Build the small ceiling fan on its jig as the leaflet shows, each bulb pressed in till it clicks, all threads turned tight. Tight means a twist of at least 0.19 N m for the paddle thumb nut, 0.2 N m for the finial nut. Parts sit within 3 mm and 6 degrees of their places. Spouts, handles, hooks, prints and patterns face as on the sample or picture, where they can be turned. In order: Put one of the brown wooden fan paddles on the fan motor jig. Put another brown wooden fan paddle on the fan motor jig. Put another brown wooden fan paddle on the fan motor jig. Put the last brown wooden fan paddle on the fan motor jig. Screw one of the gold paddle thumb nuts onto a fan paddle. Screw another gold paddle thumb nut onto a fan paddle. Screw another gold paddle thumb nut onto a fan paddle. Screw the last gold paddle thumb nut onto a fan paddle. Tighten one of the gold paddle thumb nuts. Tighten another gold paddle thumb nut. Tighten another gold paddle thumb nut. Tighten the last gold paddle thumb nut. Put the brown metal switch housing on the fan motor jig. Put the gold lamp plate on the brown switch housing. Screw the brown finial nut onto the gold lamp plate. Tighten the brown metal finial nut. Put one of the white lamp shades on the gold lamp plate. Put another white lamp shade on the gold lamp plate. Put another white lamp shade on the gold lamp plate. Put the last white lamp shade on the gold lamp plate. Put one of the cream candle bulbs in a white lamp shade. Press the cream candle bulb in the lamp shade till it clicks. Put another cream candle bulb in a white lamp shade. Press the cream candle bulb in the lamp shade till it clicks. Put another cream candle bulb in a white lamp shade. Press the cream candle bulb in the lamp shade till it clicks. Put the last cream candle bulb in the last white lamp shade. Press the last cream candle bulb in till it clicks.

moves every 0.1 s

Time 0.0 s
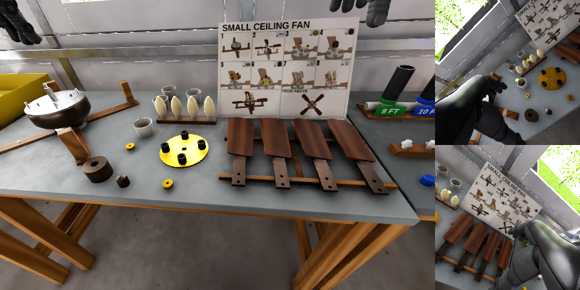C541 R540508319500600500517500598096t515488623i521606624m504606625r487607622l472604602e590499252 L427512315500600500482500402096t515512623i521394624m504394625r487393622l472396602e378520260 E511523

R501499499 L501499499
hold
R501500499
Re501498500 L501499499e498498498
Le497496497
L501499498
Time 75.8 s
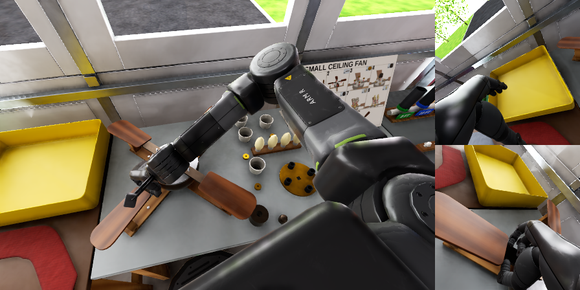C552 R447639313496600491415501552013t517527606i518566609m506545563r490543556l478542551e532558341 L369581290500600500547500412096t515512623i521394624m504394625r487393622l472396602e369541190 E472552

R501499500
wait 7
Rt501508497i501488494
Rt500504499i500494498
R501500499t500499500i501500500
Ri501501500
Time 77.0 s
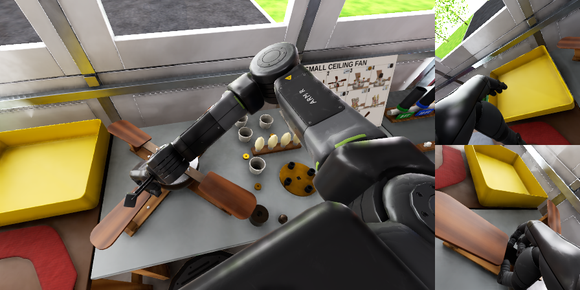C552 R447639313496600491415501552014t516526607i518567609m506545563r490543556l478542551e532558342 L369581290500600500547500412096t515512623i521394624m504394625r487393622l472396602e370541190 E472552

Rt500498499i500501500
Rt500498500i500502500
Rt500496500i500503500
Rt497490501i498511499m500499505r500498503l500498504
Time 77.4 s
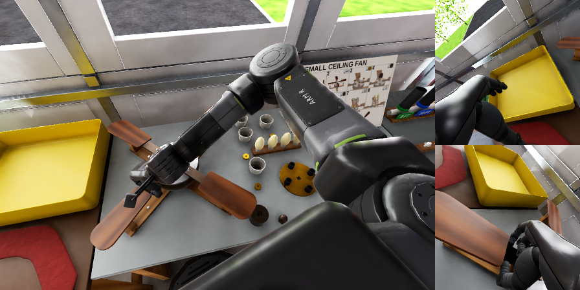C552 R447639312496600491415501552019t516523607i518569609m506545563r490543556l478542551e532558341 L369581290500600500547500412096t515512623i521394624m504394625r487393622l472396602e370541190 E472552

Rt499492501i498509499m500498507r500499503l500499503
Rt500496500i498506499m500498508r500498506l501498506
Ri499501499m500500506r500499503l501499503
Rm500501504l500500502
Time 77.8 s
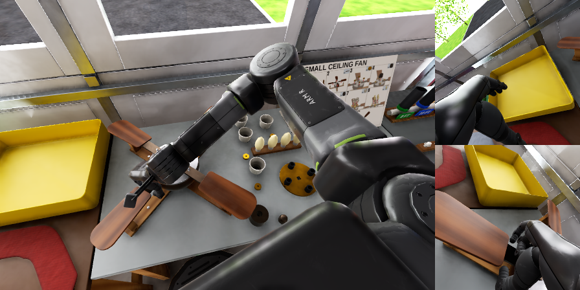C552 R447639312496600491415501552029t516516607i516578608m506542571r490541562l479539556e532558341 L369581290500600500547500412096t515512623i521394624m504394625r487393622l472396602e370541190 E472552

Rm500501503r500500502l500500502
hold
R502498500r500500502
R502487500r500500502l500500502
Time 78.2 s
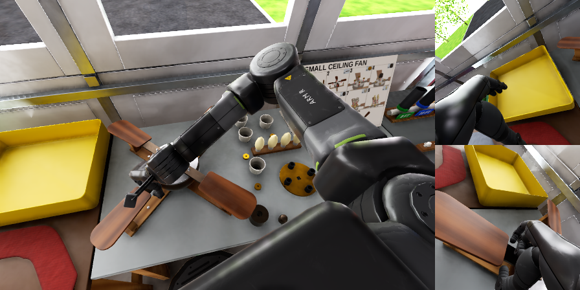C552 R447639312496600491415501552029t516516607i516578608m506543574r490541564l478539558e532558341 L369581290500600500547500412096t515512623i521394624m504394625r487393622l472396602e370541190 E472552

R501473500
R501460499
R501457499r500499501
R501461499l501500500
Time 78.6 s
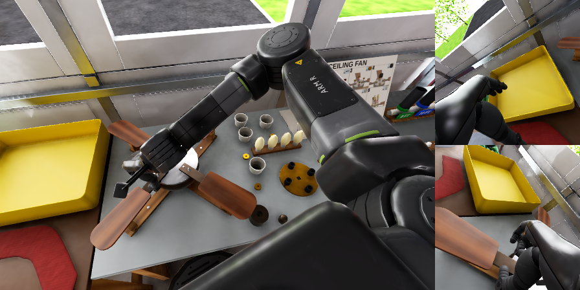C552 R447625312496600492415501552029t516516607i516578607m506543574r490540566l478539560e534549342 L369581290500600500547500412096t515512623i521394624m504394625r487393622l472396602e370541190 E472552

R501468499
R501480500
hold
hold
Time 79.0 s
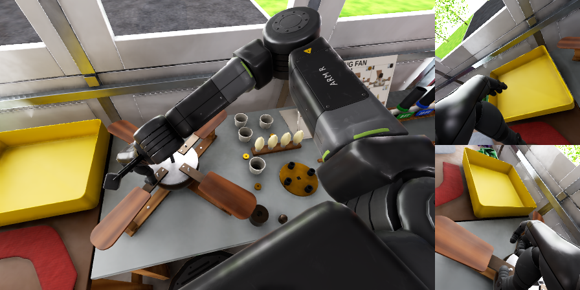C552 R447618312496600491415501552029t516516607i516578607m506543574r490540566l479539559e535543342 L369581290500600500547500412096t515512623i521394624m504394625r487393622l472396602e370541190 E472552

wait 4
R501500499
hold
hold
R502499500
hold
Ri500500501
Rt501497505i499504507
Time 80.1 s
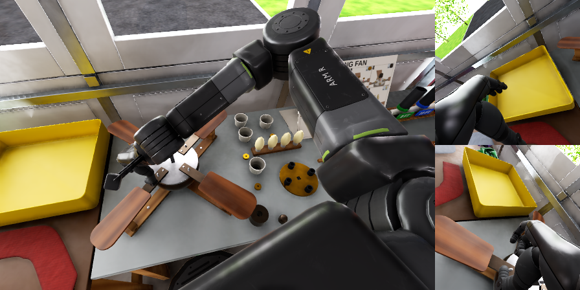C552 R447618312496600491415501552029t516516607i516578608m506543574r490540566l479539559e535543342 L369581290500600500547500412096t515512623i521394624m504394625r487393622l472396602e370541190 E472552

Rt503489513i498514515
Rt500480516i499523515
Rt498476511i501521508
Rt499482504
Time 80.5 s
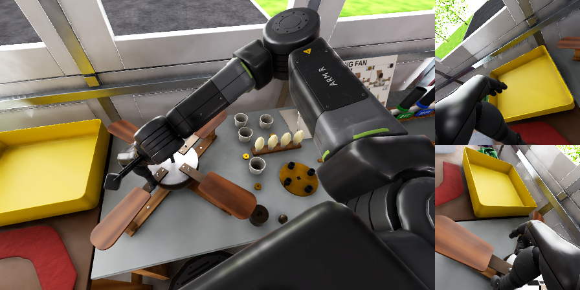C552 R447618312496600491415501552061t516497624i514602625m506543574r490540566l479539559e535543342 L369581290500600500547500412096t515512623i521394624m504394625r487393622l472396602e370541190 E472552

Rt499491499i501504499
hold
hold
R503485501t499507502i499496501
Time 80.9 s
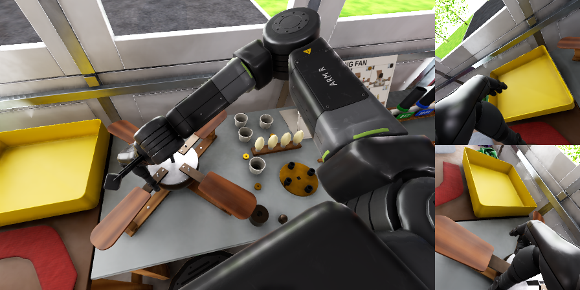C552 R447618312496600491415501552072t515488623i515605624m506543574r490540566l479539559e535543342 L369581290500600500547500412096t515512623i521394624m504394625r487393622l472396602e370541190 E472552

R508473503501501500500t500513502i500491502
R525477513502505499500t500514501i500488501e523478499
R543494522504511497500i500492499
R554509529506518495500
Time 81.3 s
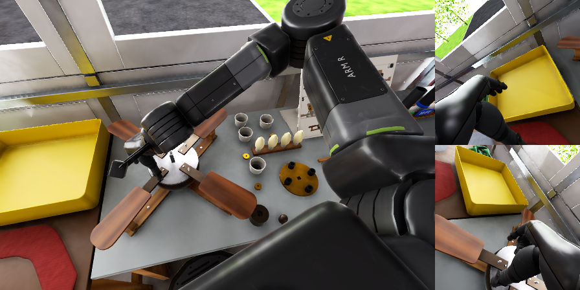C552 R455611317497600494418501558049t515503626i515591626m506543574r490540566l479539559e543536342 L369581290501600500547500412096t515512623i521394624m504394625r487393622l472396602e370541190 E472552

R555517530508523493500t500503498i500494499
R554522530509526492500t500509500i500489500
R553524530508527491500t500513500i500487500
R553525530507527490500t500502500i500498500
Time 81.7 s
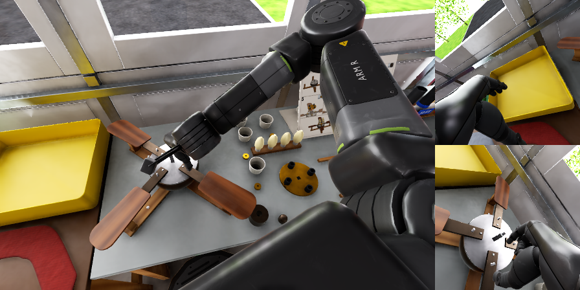C552 R476619329507600504442501581036t515511624i515580625m506543574r490540566l479539559e552540342 L369581289500600500547500412096t515512623i521394624m504394625r487393622l472396602e369541190 E472552

R553526530506526489500t500506500i500494500m500500499r500500499l500500499
R554526531506527488500t500499500i500498500m499500500r499500500l500499500e509510501
R553525532505527488500t500503500i500495500m500500501r500500501e507510500
R552525532504526488500t500504500m500500501r500500501l500500501
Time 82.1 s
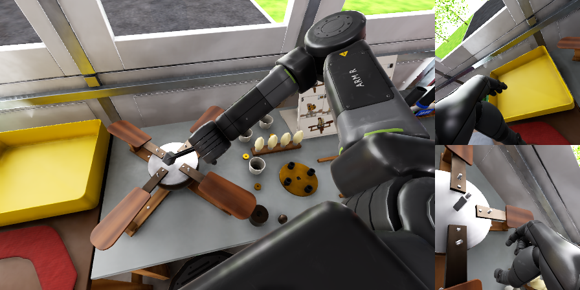C552 R497629341523597506474500597031t515514624i515577625m506543574r490540566l479539559e557545342 L369581290500600500547500412096t515512623i521394624m504394625r487393622l472396602e369541190 E472552

R553527532502526487500t500505500i500495500
R551525531501525488500t500513498i501487498m500500497r500500497l500501498
R549526529500524489500t500501500i500499500m500500499r500500499l501500500
R542525524500518492500i500504500m500500501r500500501
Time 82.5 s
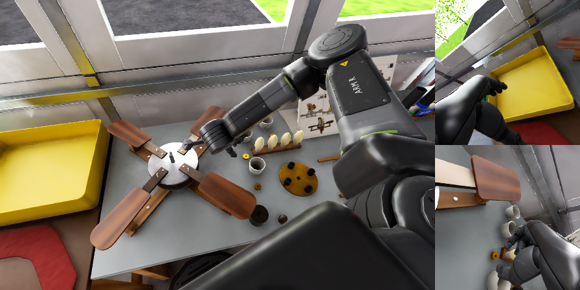C552 R517639353539592497508500600018t515523624i516568624m506543573r490540565l479539559e561550342 L369581289500600500547500412096t515512623i521394624m504394625r487393622l472396602e369541190 E472552

R535524520500512494500m500500502r500500501l500500501e514519497
R522521513r500500501e511519497
R511519506e505516498
R503512502
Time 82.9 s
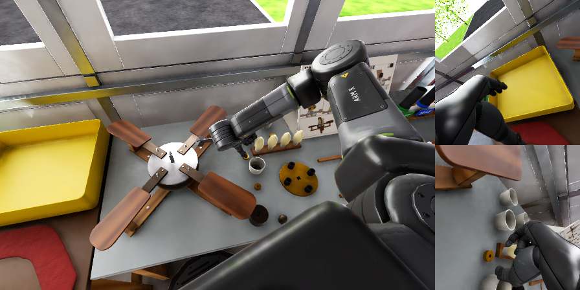C552 R527648359543590492519500598026t515518624i515575625m506543574r490540566l478539560e565557341 L369581289500600500547500412096t515512623i521394624m504394625r487393622l472396602e369541190 E472552

hold
R500500500
hold
hold
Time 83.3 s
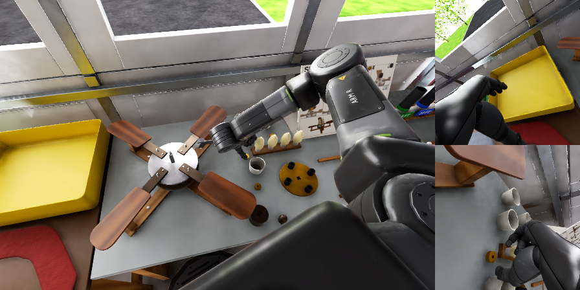C552 R527650359543590492518500598026t515518624i515575625m506543574r490540566l478539560e565558341 L369581289500600500547500412096t515512623i521394624m504394625r487393622l472396602e369541190 E472552

R502506499500502500500
R502513499500504500500
R502518498500504500500
R501516499500503500500
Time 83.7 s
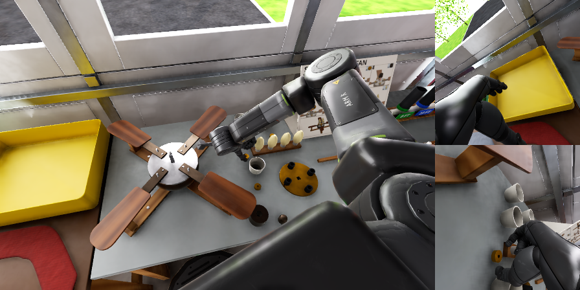C552 R528655359543590490523500597026t515518624i515575625m506543574r490540566l478539560e563561341 L369581289500600500547500412096t515512623i521394624m504394625r487393622l472396602e369541190 E472552

R501513499
R501509500
hold
R501501500
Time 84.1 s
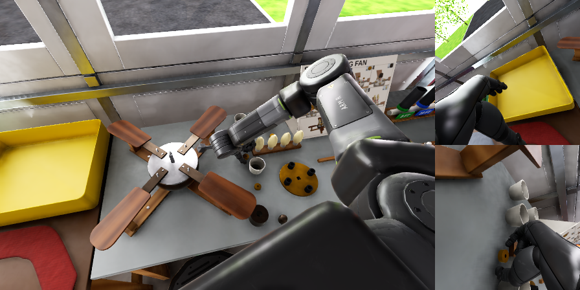C552 R528658359543590490523500597026t515518624i515575625m506543574r490540566l478539560e561563341 L369581289500600500547500412096t515512623i521394624m504394625r487393622l472396602e369541190 E472552

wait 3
Rt500504500i500499500
Rt500509500i500493500
Rt500513500i500489500
Rt500507500i500489500
Rt500504500i500496500
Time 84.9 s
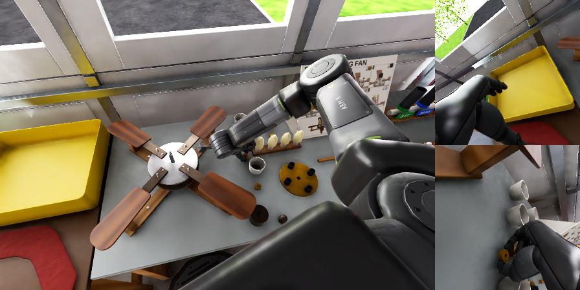C552 R528658359543590490523500597011t515529625i515566625m506543574r490540566l478539560e561563341 L369581289500600500547500412096t515512623i521394624m504394625r487393622l472396602e369541190 E472552

Rt500499500i500501500
Rt501508498i501494498m500500499r500500499l500500499
Rt501516495i502485495m500500497r500500497l501500497
R501498500t502521493i503479493
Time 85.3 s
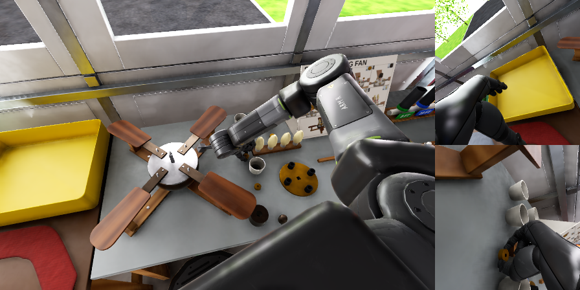C552 R528658359543590490523500597008t515531624i516564625m506543573r490540565l478539559e561563341 L369581289500600500547500412096t515512623i521394624m504394625r487393622l472396602e369541190 E472552

R501488500m500500497r500500497
R500476499m500500497r500500497l501500497
R493461499500499501500m500500497r500500497
R485453497500497500500i503482493m500500497r500500497
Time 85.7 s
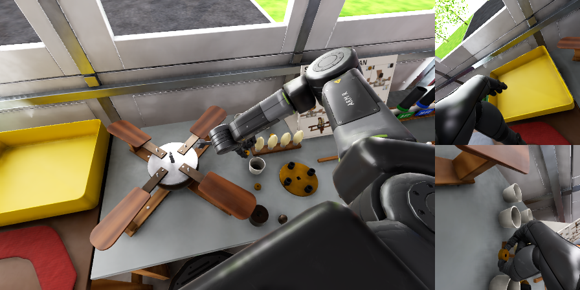C552 R527651358543590490523500597008t515531624i516563625m506544570r490540561l479539555e564559341 L369581289500600500547500412096t515512623i521394624m504394625r487393622l472396602e369541190 E472552

R470452496500491500500m500500497r500500497l500500498
R457460493500485500500
R446468492500482500500m500500497r500501498l500501498
R442473492500481500500
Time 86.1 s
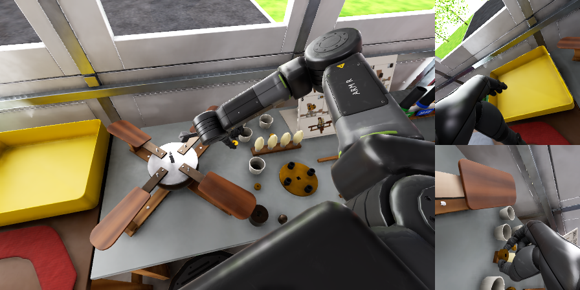C552 R512634357544590498506500600008t515531624i516563625m507544566r491540558l479540553e557551343 L369581289500600500547500412096t515512623i521394624m504394625r487393622l472396602e369541190 E472552

R440477492500481500500m500500497r500501498
R441480492500481500500
R443483492500482500500m500501498r499501499l500501499
R445485492500483500500
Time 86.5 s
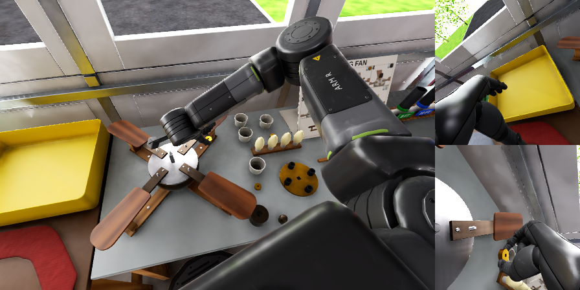C552 R489626354543590509481500598008t515531624i516563625m507544563r490541557l479541552e541547343 L369581289500600500547500412096t515512623i521394624m504394625r487393622l472396602e370541190 E472552

R452489493500486500500
R461494494500490501500m500501500r500502499l500501499
R475503497500495501500
R488511498
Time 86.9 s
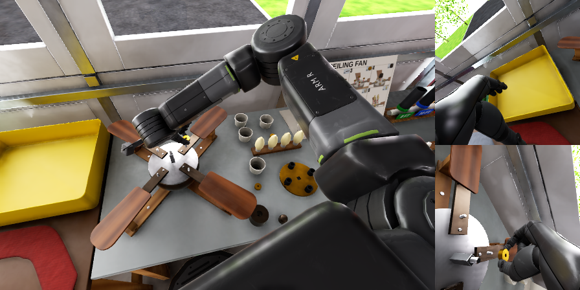C552 R472624352542590515467500594008t515531624i516563625m507545563r490542556l478542551e530546341 L369581290500600500547500412096t515512623i521394624m504394625r487393622l472396602e370541190 E472552

R497510499
hold
hold
hold
R502499500
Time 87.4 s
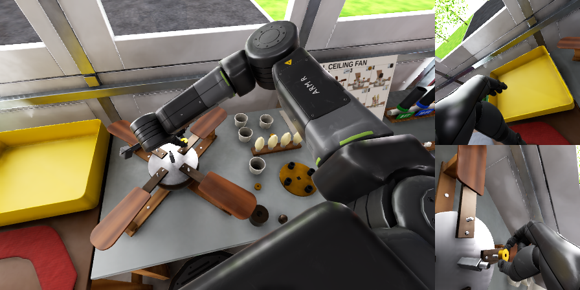C552 R471627352542590515467500594009t515531624i516563625m507545563r490543556l478542551e528548341 L369581289500600500547500412096t515512623i521394624m504394625r487393622l472396602e370541190 E472552

R503500499
R504502499501500500500
R504502498
R502502499
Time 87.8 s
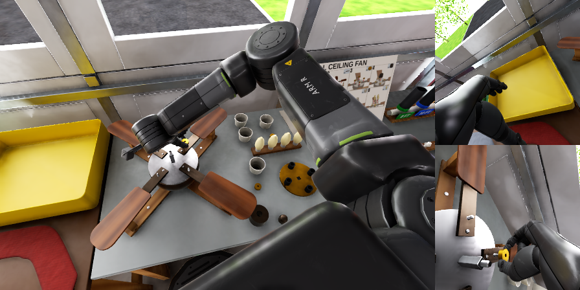C552 R472628352542590516467499594009t515531624i516563625m507545563r490543556l478542551e528548341 L369581290500600500547500412096t515512623i521394624m504394625r487393622l472396602e370541190 E472552

R501501499
R501502500
R501502500
R501503500
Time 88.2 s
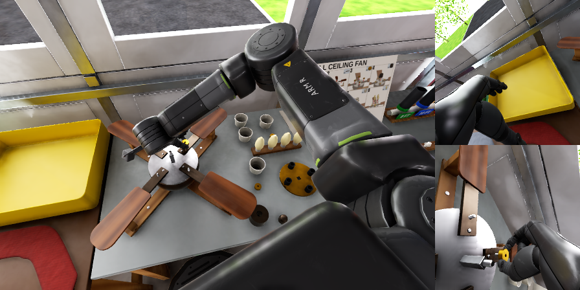C552 R472629352542590516467499594009t515531624i516563625m507545563r490543556l478542551e528549341 L369581290500600500547500412096t515512623i521394624m504394625r487393622l472396602e370541190 E472552

R501503499
R501502499
R501502500
R502502500
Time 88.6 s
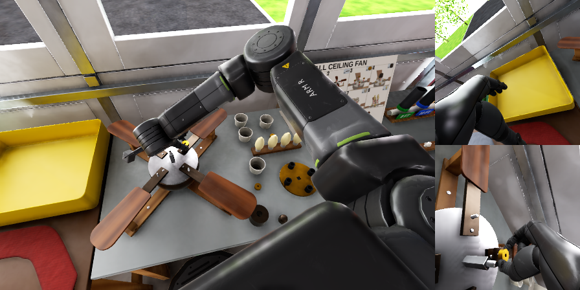C552 R471630352542590516467499594009t515531624i516563625m507545563r490543556l478542551e528550341 L369581290500600500547500412096t515512623i521394624m504394625r487393622l472396602e370541190 E472552

hold
hold
R502500500500507500500
R501500501500515500500
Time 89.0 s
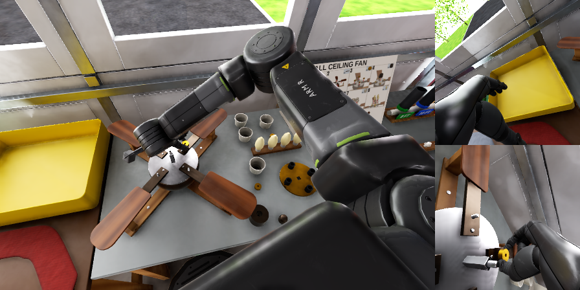C552 R472631352542590515469499595008t515531624i516563625m507545563r490543556l478542551e527550341 L369581290500600500547500412096t515512623i521394624m504394625r487393622l472396602e370541190 E472552

R501501502500527500500
R501501503500537500500
R502500503500543500500
R502500503500545500500
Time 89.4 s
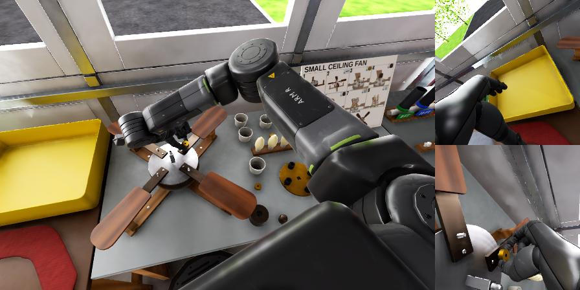C552 R471631352544590495513499599009t514531624i516563624m507545563r490543556l478542551e519555338 L369581290500600500547500412096t515512623i521394624m504394625r487393622l472396602e370541190 E472552

R503500503500545500500e475510489
R504501502500544500500t504520493i502482494e475503489
R504500502500545500500e477502489
R504500502500544500500e481506490
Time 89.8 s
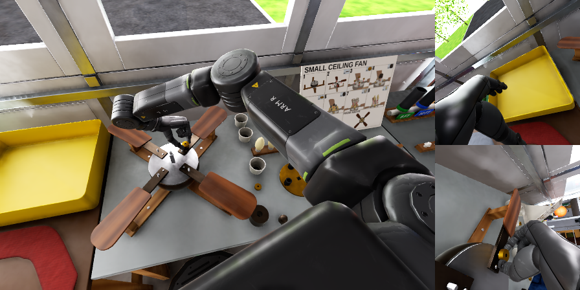C552 R472631352533590471567499574008t515531624i515563624m507545563r490543556l478542551e511558334 L369582290500600500547500412096t515512623i521394624m504394625r487393622l472396602e370541190 E472552

R504500501500541500500e485507491
R504500501501536500500
R503500500500523500500
R503500499500510500500
